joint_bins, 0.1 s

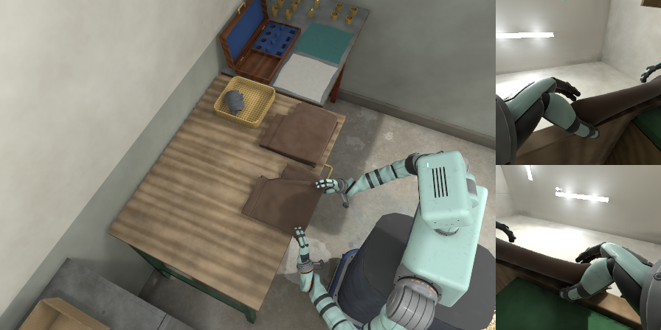R joints 15 37 -43 85 8 75 -18, 453 -138 801, 76 65 1, -2 0 100, 58, tips 13 6 105, 18 75 106, 4 77 105. L joints 14 24 -36 84 -5 66 -8, 451 69 803, 71 -70 1, 1 0 -100, 67, tips 13 1 105, 18 -78 105, 4 -77 105. Torso joints 191. Base. Camera 349 544 2148, 27 -43 -86, -89 -45 -5

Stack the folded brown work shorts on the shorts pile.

128 128 128 128 128 128 128 188 128 121 128 128 132 128 128 130 128 128 128 128 128 128 128 128 190 128 123 129 128 131 128 128 130 128 128 128 128 128
